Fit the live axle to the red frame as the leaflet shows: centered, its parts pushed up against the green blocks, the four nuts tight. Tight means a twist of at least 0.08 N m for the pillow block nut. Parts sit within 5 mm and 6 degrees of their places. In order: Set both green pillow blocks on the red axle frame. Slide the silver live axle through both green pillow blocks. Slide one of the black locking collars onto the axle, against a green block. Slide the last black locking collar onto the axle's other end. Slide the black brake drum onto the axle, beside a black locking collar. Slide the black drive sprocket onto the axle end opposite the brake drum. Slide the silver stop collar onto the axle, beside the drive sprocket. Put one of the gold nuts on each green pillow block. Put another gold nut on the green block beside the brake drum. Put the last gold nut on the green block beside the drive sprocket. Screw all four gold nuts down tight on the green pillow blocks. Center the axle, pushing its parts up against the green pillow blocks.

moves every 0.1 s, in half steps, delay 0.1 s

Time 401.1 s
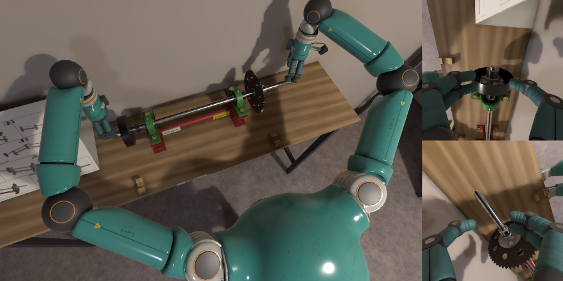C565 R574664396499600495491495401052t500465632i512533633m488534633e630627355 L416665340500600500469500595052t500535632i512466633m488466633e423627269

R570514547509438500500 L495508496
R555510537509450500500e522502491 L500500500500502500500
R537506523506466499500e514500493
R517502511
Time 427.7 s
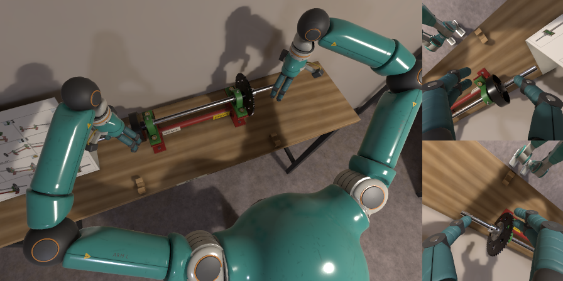C565 R556653366500600501435501424075t500453646i512545646m488545646e626615350 L435656322500600500403500522075t500547646i512455646m488455646e420625253

R438512438498558501500e459472494 L563504483500438500500e504486495
R445510443497554499500 L561504484499440498500
R456508455498542501500 L552504487499448498500
R469506471498530501500 L537504489499460498500
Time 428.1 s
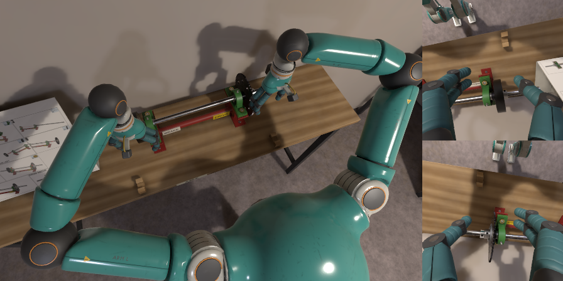C565 R545656355501600500412501452075t500454645i512545646m488545646e619611349 L447657318500600500401500483075t500547646i512455646m488455646e421623253

R485504485 L522502495499478498500
R495500496 L508500498500492500500
L500500500
R501500502500500500500
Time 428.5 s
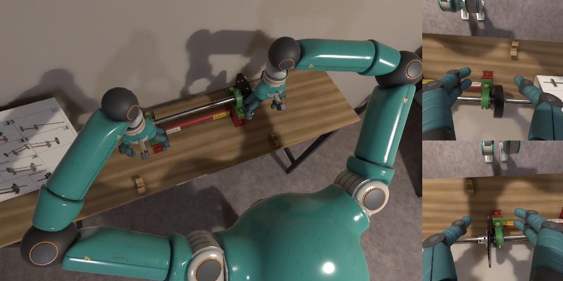C565 R541657350500600500407500464075t500454645i512545646m488545646e615609349 L452658317500600500406500465075t500547646i512455646m488455646e421622253

hold
hold
hold
hold
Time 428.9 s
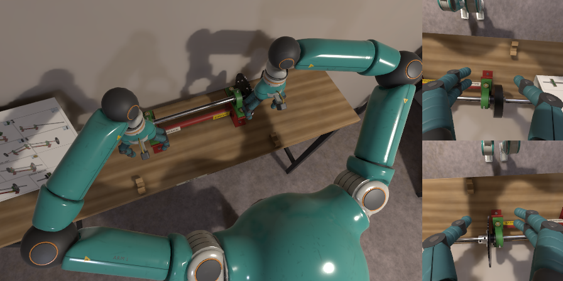C565 R541657351500600500407500464075t500454645i512545646m488545646e615609349 L452658317500600500406500465075t500547646i512455646m488455646e421622253

hold
hold
hold
hold
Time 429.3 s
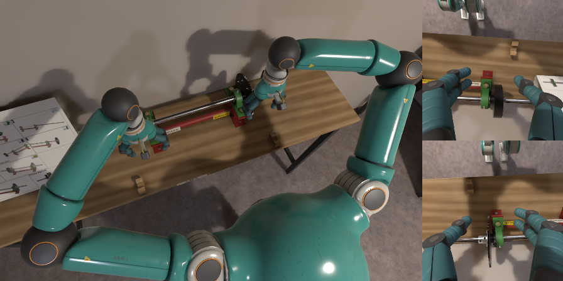C565 R541657351500600500407500464075t500454645i512545646m488545646e615609349 L452658317500600500406500465075t500547646i512455646m488455646e421622253

done
